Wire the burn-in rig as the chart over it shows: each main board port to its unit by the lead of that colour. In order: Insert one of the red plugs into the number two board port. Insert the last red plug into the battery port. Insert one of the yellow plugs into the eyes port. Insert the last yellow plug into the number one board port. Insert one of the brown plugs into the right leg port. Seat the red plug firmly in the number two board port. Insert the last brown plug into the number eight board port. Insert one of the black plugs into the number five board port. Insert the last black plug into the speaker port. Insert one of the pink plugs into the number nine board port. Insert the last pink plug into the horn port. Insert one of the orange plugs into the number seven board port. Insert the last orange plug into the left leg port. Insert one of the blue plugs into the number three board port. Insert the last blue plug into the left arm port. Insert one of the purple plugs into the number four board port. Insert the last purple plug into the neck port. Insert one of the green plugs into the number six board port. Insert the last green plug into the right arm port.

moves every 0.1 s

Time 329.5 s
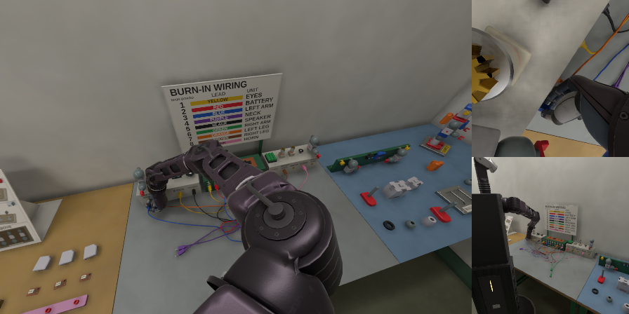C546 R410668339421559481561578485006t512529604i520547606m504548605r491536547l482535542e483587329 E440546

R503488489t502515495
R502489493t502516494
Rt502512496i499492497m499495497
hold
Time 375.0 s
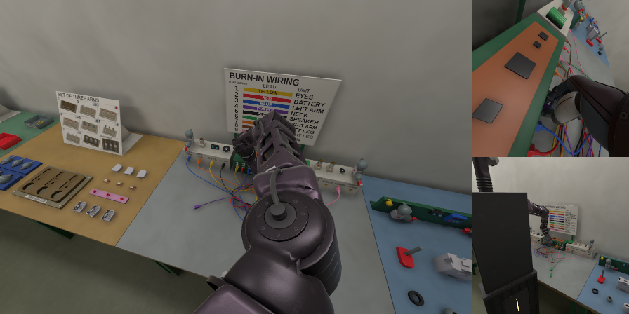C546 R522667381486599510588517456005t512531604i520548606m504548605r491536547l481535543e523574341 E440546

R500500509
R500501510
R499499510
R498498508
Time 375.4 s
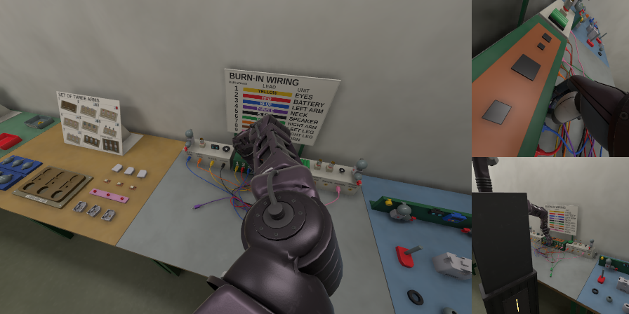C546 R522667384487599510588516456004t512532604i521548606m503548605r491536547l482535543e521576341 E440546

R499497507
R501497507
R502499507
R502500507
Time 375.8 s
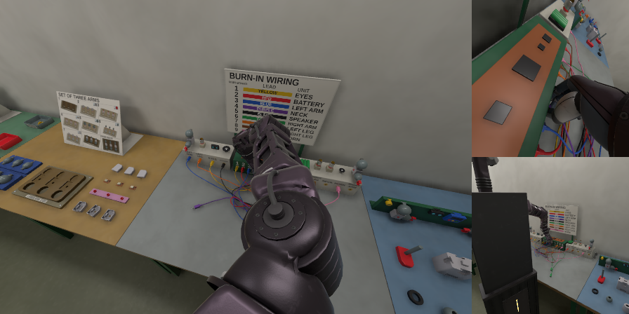C546 R522667384487599509588516455004t511532604i521548607m503549605r491536547l482535543e521576341 E440546

hold
hold
R502500504
R502499500
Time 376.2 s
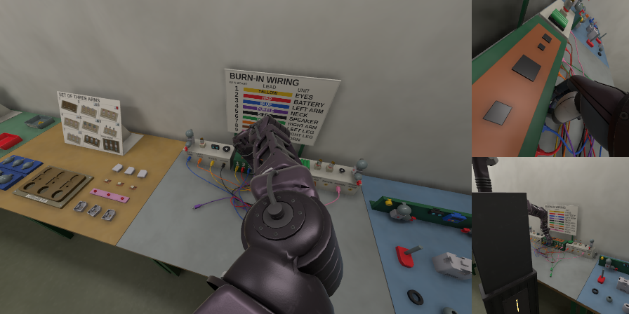C546 R523667384487599510588516455004t511532604i521548606m503549605r491536547l482535543e521576342 E440546

R501499497
R500499495
R500499495
hold
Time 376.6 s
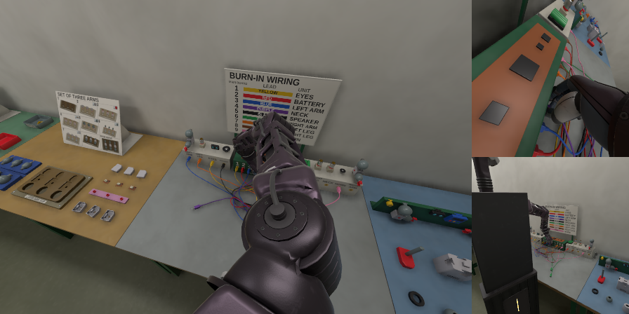C546 R522667382486598511588517456004t512531604i522548606m504548605r491536547l482535543e523574340 E440546

hold
Rt506538477i493478489m500481489
Rt504529485i495483492m500486493r500500501l500499501
Rt501509496i498497497m500498498r501497503l500500503
Rt500495500i500508500m501506500r501497506l501498506
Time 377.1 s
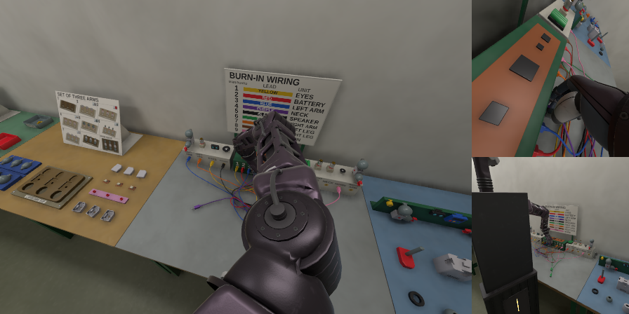C546 R522667382486598511588517456006t512530604i518548606m503548605r491535549l482535544e524573340 E440546

Rt500493500i502507499m501508500r500499506
Rt500493501i500507500m501507501l500499503
Ri500504500m501504501r500501502
Rt500499500i500503500l500500501
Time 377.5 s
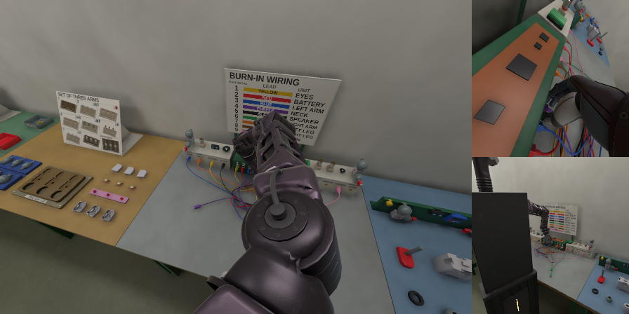C546 R522667382487598511588517456019t513523605i520554605m505555605r492534555l482533549e524573341 E440546

Rm501502501r500500501
R500497497
R500492493
R498482482
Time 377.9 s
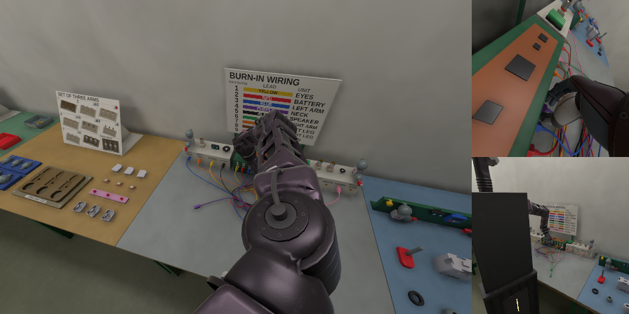C546 R522666381487599511588517456020t513523604i520555605m506556605r492534555l482533550e525572341 E440546

R496473471m500499500
R493471462499500500500i500499500
R491474458
R490479461
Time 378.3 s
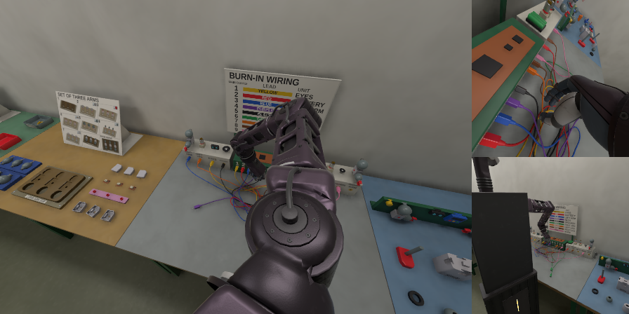C546 R520657370487599511588517456020t513523604i520556605m506556606r492534555l482533550e538563339 E440546

R491484467
R494491480
R497497491500500500500
hold
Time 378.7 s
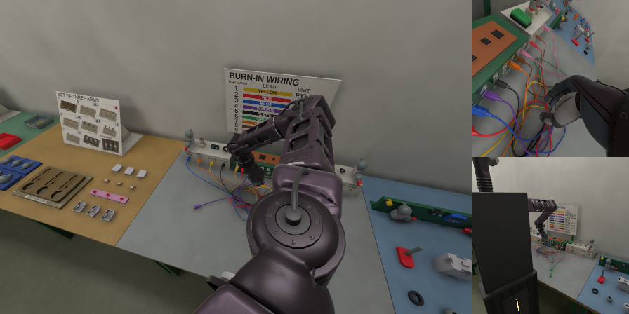C546 R518652359487599511588517456019t513523604i520555605m506555606r492534555l482533550e543561338 E440546

hold
hold
R500499499 B497499495
B489496482
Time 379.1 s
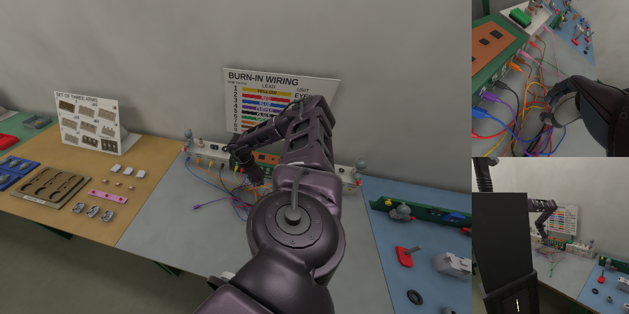C546 R518652359487599511588516456019t513523604i520555605m506555606r492534555l482533550e543561338 E440546

R501499499 B478491464
B468487448
B462486439
B461486438
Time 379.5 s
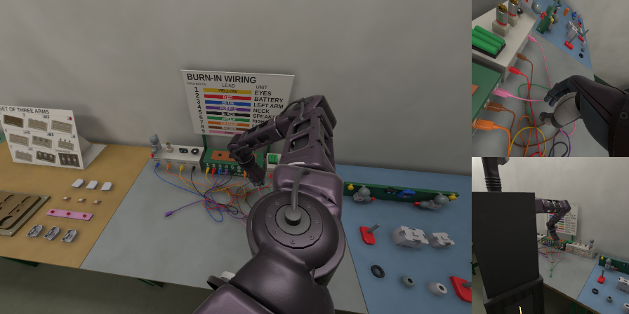C546 R518652359487599511588517456019t513523604i520555605m506555606r492534555l482533550e538561338 E440546

B466487445
B475490459
B486495477
hold
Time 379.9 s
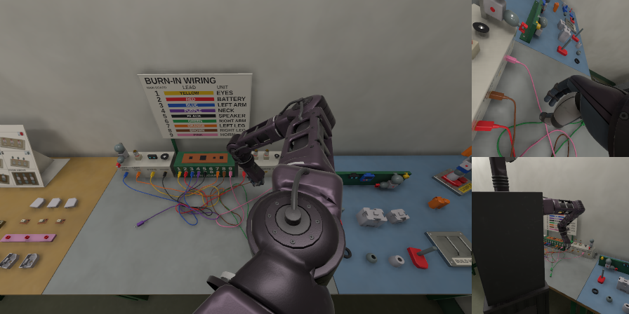C546 R516652359486598511588517456019t513523604i520555605m506555606r492534555l482533550e541561338 E440546

hold
hold
hold
hold
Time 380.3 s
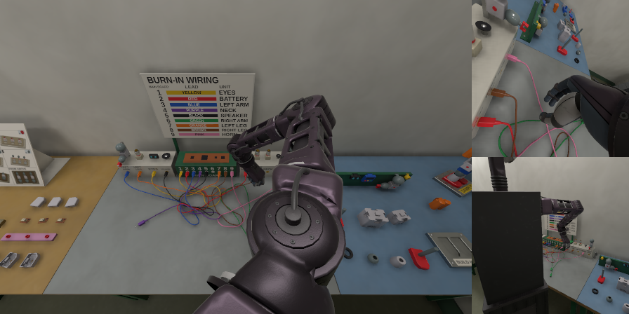C546 R518652359487599511588517456019t513523604i520555605m506555606r492534555l482533550e543561338 E440546

hold
hold
R497499499501499500500
R490500499505494502500
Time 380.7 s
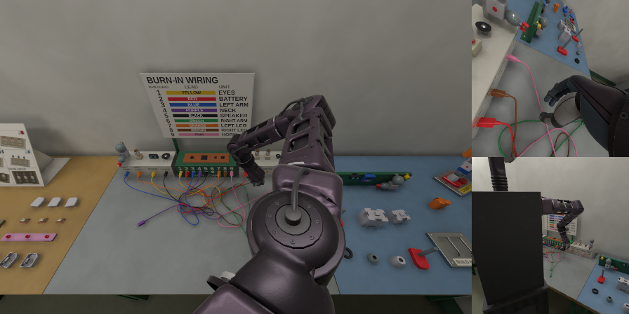C546 R517652359486598511589517457019t513523604i520555605m506555606r492534555l482533550e543561338 E440546

R481500498510488503500
R471500498514482505500
R464500498516478507500
R461501499515476509500
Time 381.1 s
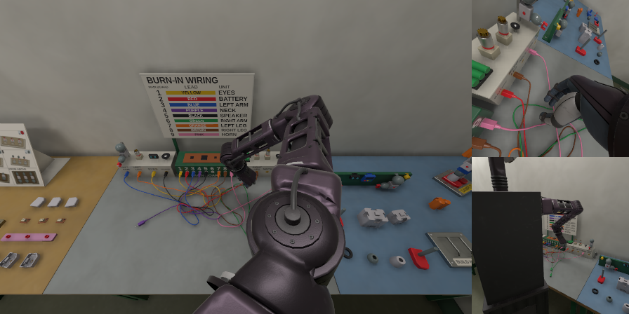C546 R505652360475594524594530484019t513523604i520555605m506555606r492534555l482533550e542561338 E440546

R460501499514475511500
R459501499511474511500
R458500499509473510500
R456500499507472509500
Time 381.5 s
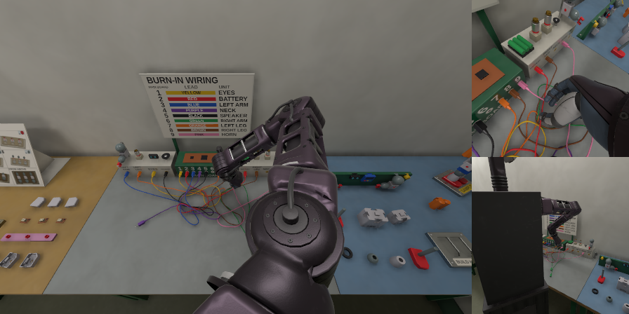C546 R489652360453585525588542522019t513523604i520555605m506555606r492534555l482533550e538562339 E440546

R455500499506470508500
R454500498504469507500
R454500498503469505500e481500505
R453500496503468503500e477501505
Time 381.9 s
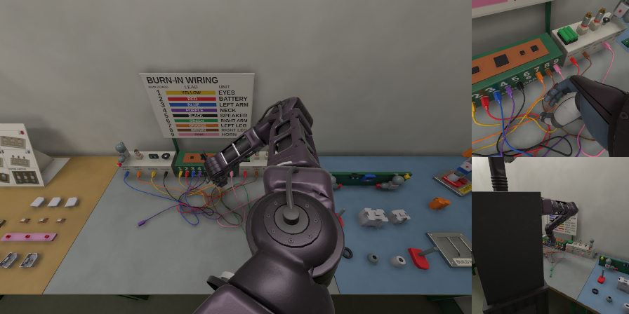C546 R470652359440580506567546558019t513523604i520555605m506555606r492534555l482533550e532564341 E440546

R451499494503467501500
R451500490503466499500
R450499488503465498500
R450499485504465496500
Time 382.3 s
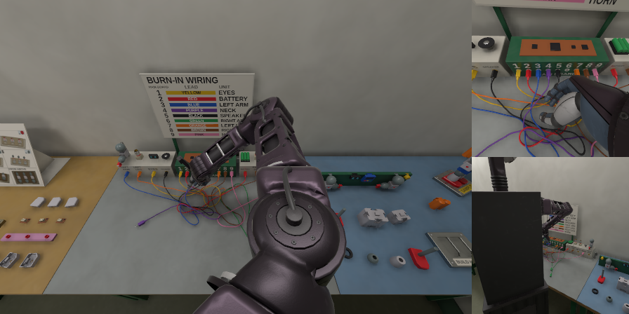C546 R451652355444581482534543584019t513523604i520555605m506555606r492534555l482533550e521565343 E440546

R450499481506465495500
R449500476508466493500
R447501471510466492500
R446502466513467491500
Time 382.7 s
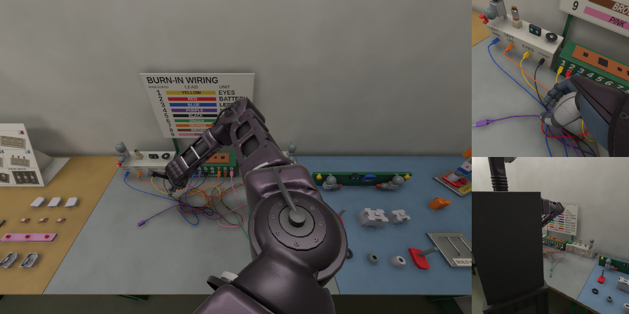C546 R431653345464588469496531595019t513523604i520555605m506555606r492534555l482533550e503565342 E440546

R446503462517469490500
R447506457520472490500
R449509456522475491500
R459515460520480493500
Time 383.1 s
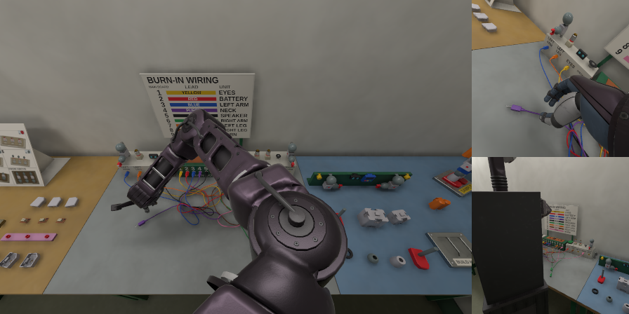C546 R412656330486598485463509592019t513523604i520555605m506555606r492534555l482533550e479568334 E440546

R470518469516486495500
R484514482509493497500
hold
hold
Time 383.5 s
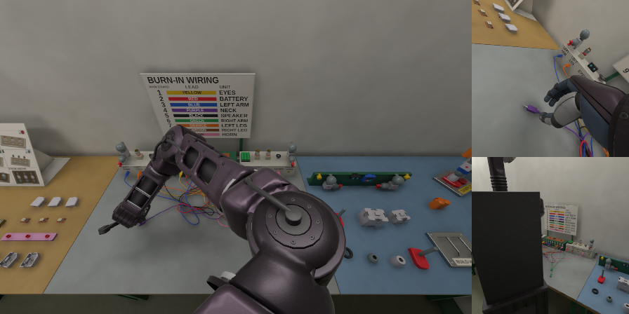C546 R406661325491599495455501589019t513523604i520555605m506555606r492534555l482533550e468573326 E440546

R501499499500500501500
hold
hold
hold
R497508502501494500500t500497500i500503500m500503499
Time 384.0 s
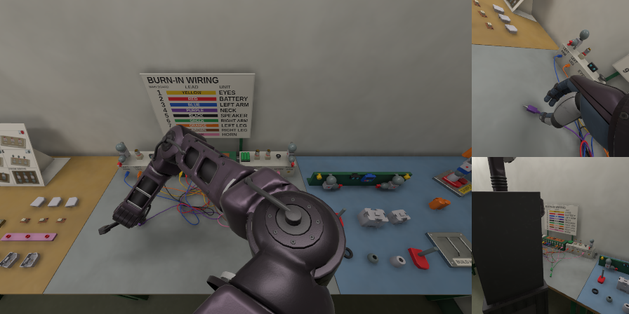C546 R406661324491599495455500589019t513523604i520555605m506555606r492534555l482533550e468573326 E440546

R494518504501489500500
R493531505501487500500t500497500m500503500
R494537504500489500500
R496532502500493500500e501527488
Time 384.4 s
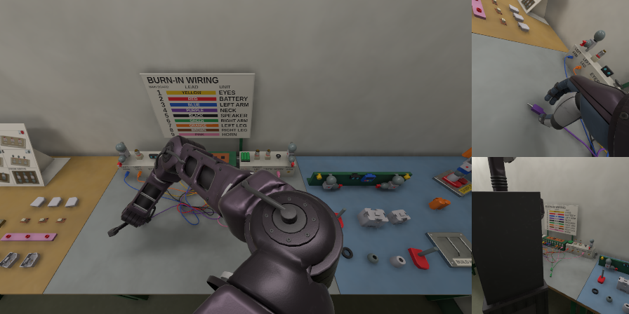C546 R404671326492599494442500582026t512520604i520558605m506559605r492534555l482533550e467580323 E440546

R499521500e503521492
R500509499e503511496
hold
hold
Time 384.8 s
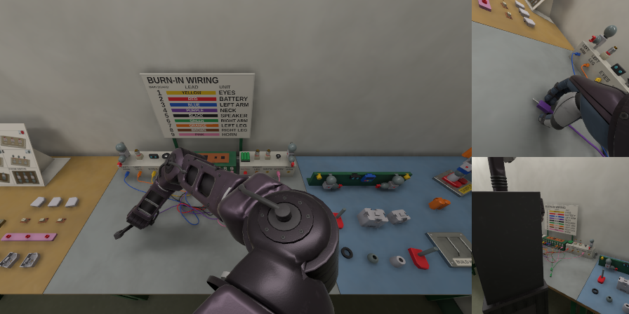C546 R403677327492599494440500580026t512520604i520558605m506558605r492534555l482533550e468585320 E440546

hold
R501500499500499500500t500505500i500496500m500496500
hold
Ri500496500m500495500
R500500499t500504500i500496500m500496500
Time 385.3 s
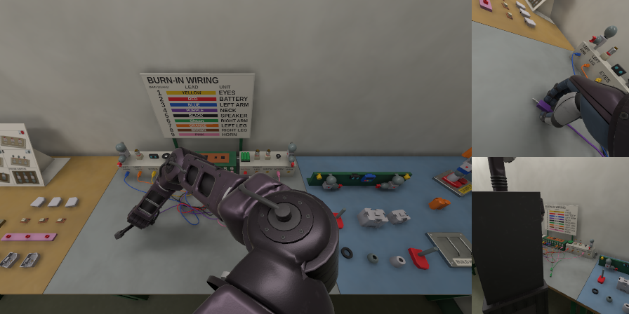C546 R403677327492599494439500579018t512524604i520555605m506555605r492534555l482533550e468585321 E440546

Ri500496500m500496500
Rt500503500i500496500m500496500
Rt500504500i500496500m500496500
Rt500504500i500496500m500496500
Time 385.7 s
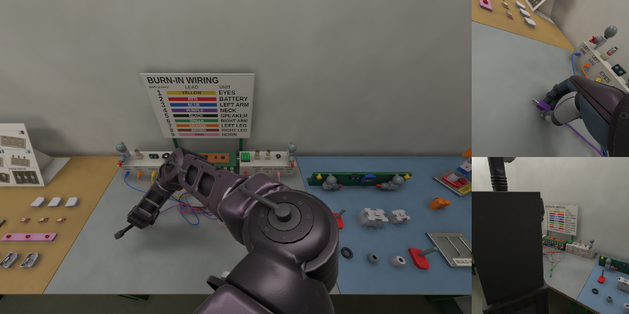C546 R403677327492599494439500579010t513527604i520550605m506550605r492534555l482533550e468585321 E440546

Rt500501500i499500500m499500500
Rt501507498i499497499m499498499r500500499l500500499
Rt502514495i499494498m499495498r500500497l500500498
Rt502518493i499492497m500492497
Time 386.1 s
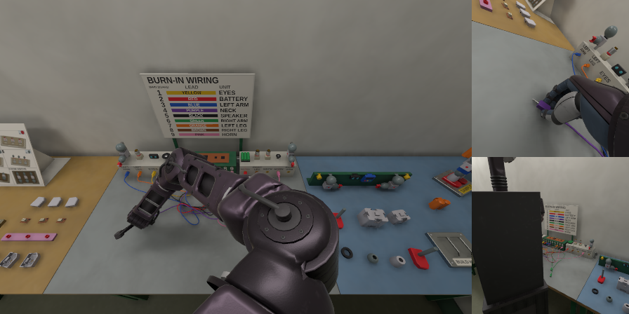C546 R403677327492599494439500579008t513529604i520549605m505550605r492534554l482533549e468585321 E440546

R501499499t502516494i499492497r500500497l501500498
R501492499500501500500t501516494i498490496m500491496l501501498
R504483500499503499500t501513495i498492497m499493497r500500498
R517468504494510496500t501511497i499494498m499494498r500500498l500500498
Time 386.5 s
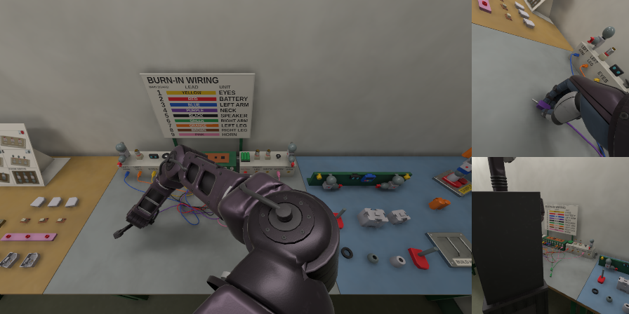C546 R404675327492599494440500580007t513530604i520549605m506549605r492534552l483534547e468583322 E440546

R532457508489518492500t501511496r500500498l500500498
R544459510485525491500t501513496i499493498m500493497r500500498
R550468510483528491500t502515494i498492497r500501498l500500498
R554477511482529493500t502516494i498491497m500492496
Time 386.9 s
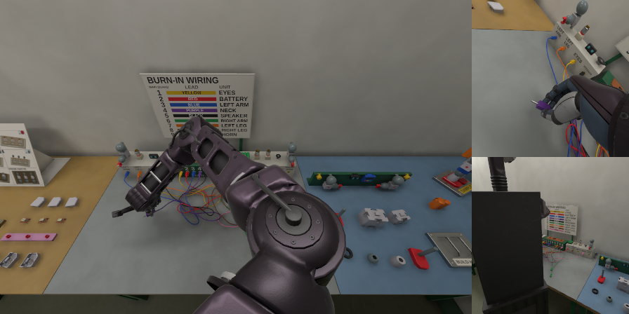C546 R419660330497597478467520592006t512530604i520549605m505549605r492534549l482534544e479570334 E440546

R555481511482529494500l500501499
R557486512483531496500r500501499l500501499
R558489511484532498500
R560493511486532500500
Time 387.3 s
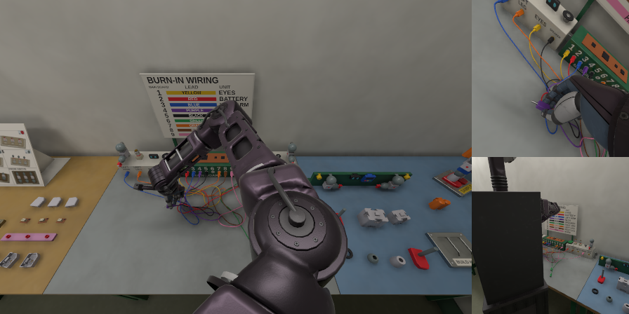C546 R440654334489590459506542590006t512530604i520548605m506549605r492535547l482535543e498565341 E440546

R562495511488532501500e561493508
R563497511490533501500r499501499e563493503
R563498510492533502500e563493498
R564500509493534502500
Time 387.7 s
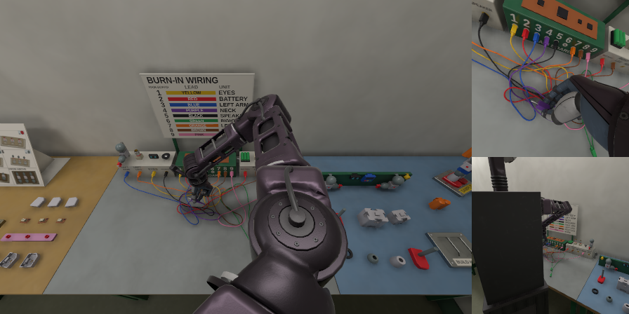C546 R463652338467584456542555573006t512530604i520548605m506549605r491536547l482535543e522563343 E440546

R564500509495534502500t502513495i498493497m499493496
R565501509496534501500t501511497i499494498m499494498
R566502510498534500500
R567503510499533498500
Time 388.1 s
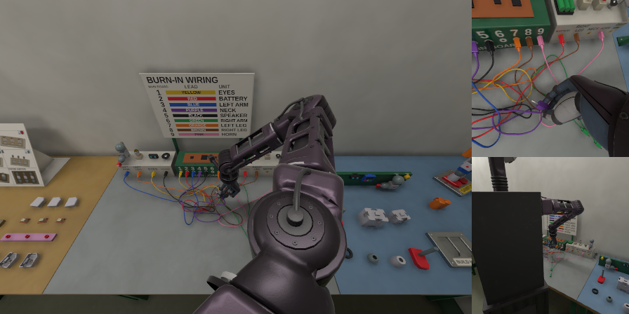C546 R488652342448580472568559544007t512530604i520549605m505549605r491536547l482535543e546560336 E440546

R567505509501532496500m500494497
R567507509501531494500
R566510510501529491500
R564513512501526488500
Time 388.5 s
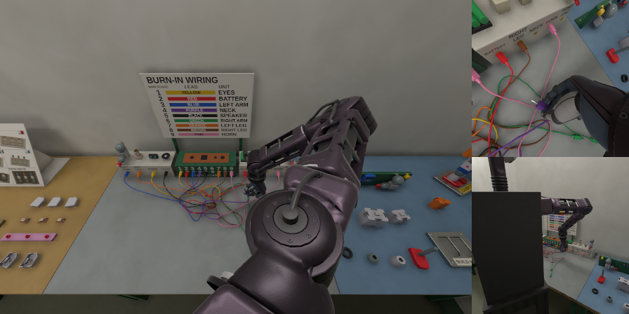C546 R514655347446584495583554512007t512529605i520549605m506549605r491536547l482535543e560557328 E440546

R560516514500523486500t502512496e500496502
R550518517500519486500
R536518518499513489500
R519511512500507493500t501514495i498492497m499494497
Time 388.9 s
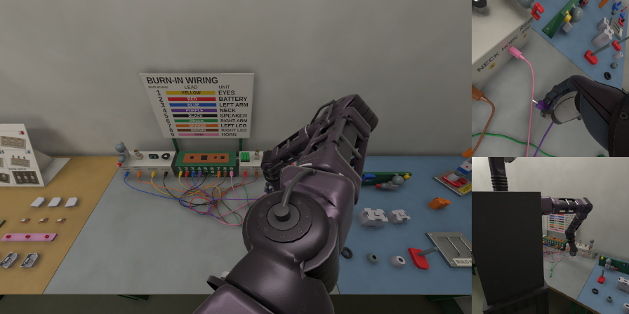C546 R535662353461592507591539488007t513529605i520549605m505548605r491536547l482535543e558557330 E440546

R507504505t501516494m499493496
Ri498491496
Rt500511496i498493497m500495497
Rm500496498
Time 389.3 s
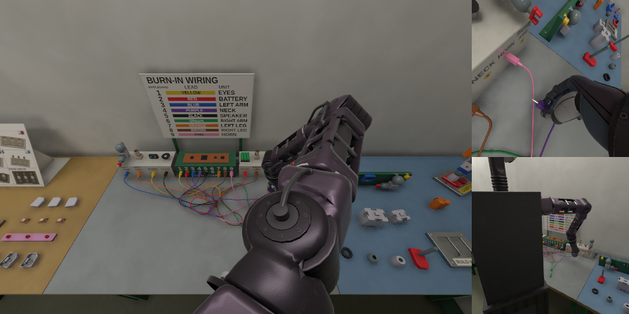C546 R537663355464593508592537486006t513530604i520549605m505548604r491536547l482535543e557557331 E440546

hold
Ri499494498
R499500499
hold
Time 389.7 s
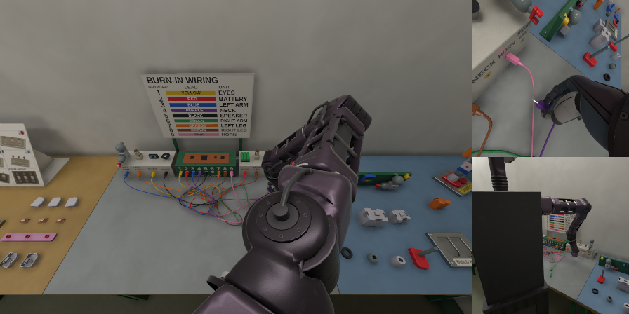C546 R537664355464593508592537486007t513529604i519549605m505548604r491536547l482535543e557557331 E440546

hold
hold
R500500513497499500500
R501500526494497500500
R501500535492496501500
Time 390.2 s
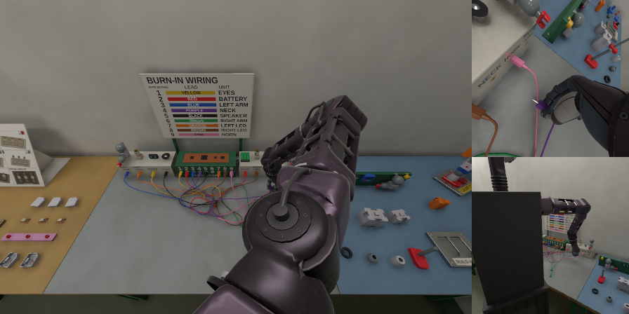C546 R537664360464593504592536486007t513529604i520549605m505548604r491536547l482535543e554558332 E440546

R501500534493497501500t499513495i499492497
R500499528494497501500t499515495m500494498
R500499521496498500500t500516494i498491497m500493497
R500499512498498500500
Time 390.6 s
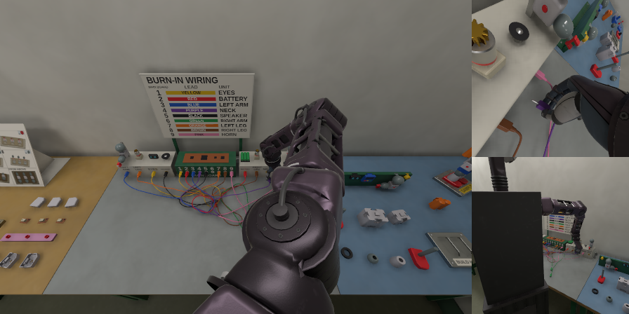C546 R538664370462593494592537486006t512530604i520549605m505549605r491536547l482535543e547562335 E440546

hold
hold
Rt500510496i500493497m500495497
hold
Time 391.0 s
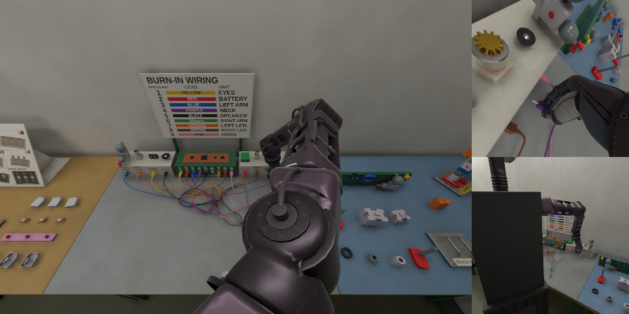C546 R538664372463592494592536487006t512530604i519548605m505548605r491536547l482535543e546563336 E440546

Ri499494498
Rt501512496m500496498
hold
R500498499
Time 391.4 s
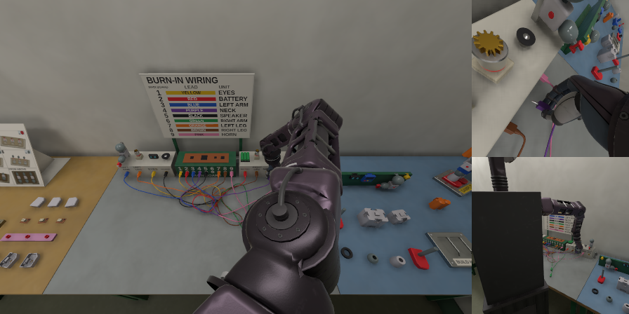C546 R538664372463593494592536487007t512529604i520548605m505548604r491536547l482535543e546562336 E440546

hold
hold
hold
hold
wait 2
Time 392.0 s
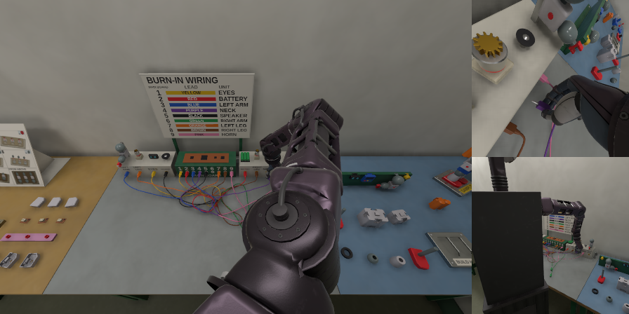C546 R538664372463593494592536487007t512529604i520548605m505549605r491536547l482535543e547562336 E440546

R499504502501504499500
R499507504502507499500
R499508505502508499500
R499506504501506499500t501513496i499493497m500494497
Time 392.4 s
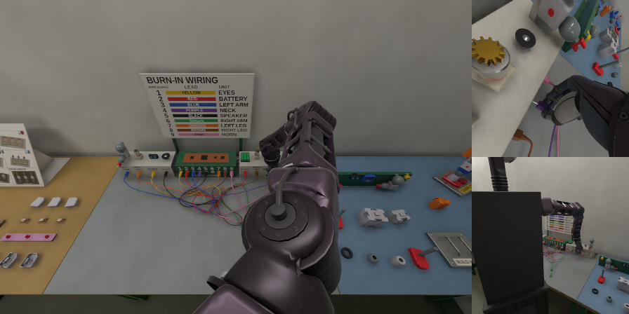C546 R538666374463593498591536480007t512529604i520548605m505549605r491536547l482535543e544564337 E440546

R499503504501504499500t501511497m500495498
R499501504i499494498
R499499504
R499499504
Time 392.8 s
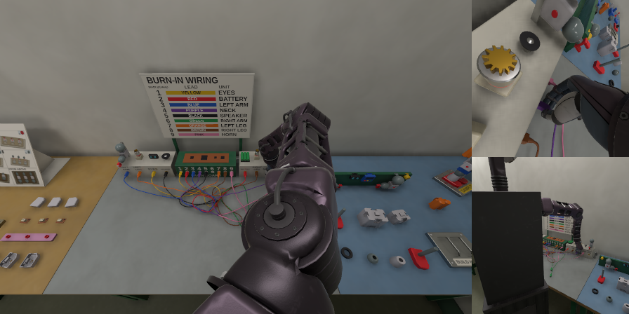C546 R538667376464593500591535478007t512529604i520548605m506549605r491536547l482535543e541566338 E440546

R499499504
R499499504
R499499504t502512496i499493497
R499499504
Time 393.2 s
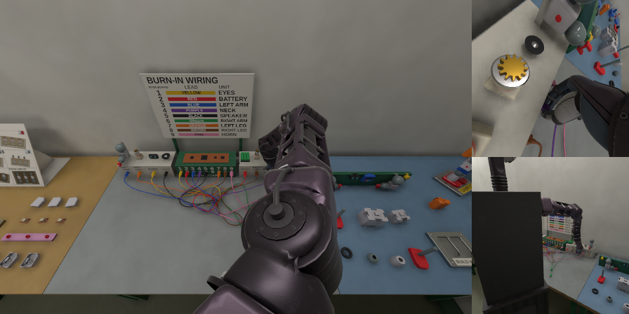C546 R538667378464593500591535478006t511530604i520548605m505549605r491536547l482535543e540567338 E440546

Rt502514495m499493497
Rt503515495i498492497
Rt503516494i498491497m500492496
Rm500492496
